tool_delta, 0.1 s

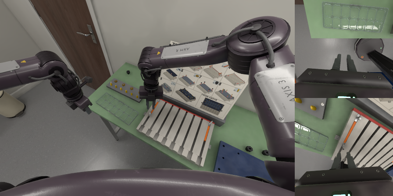R 18 550 339, 0 97 -24, 100 0 0, 18. L -304 534 307, 0 100 0, 82 0 -57, 18. Base. Head 0 54. Camera 670, 0 81 58, 100 0 0

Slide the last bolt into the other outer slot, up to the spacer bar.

R499500500 L500500500 B500499498
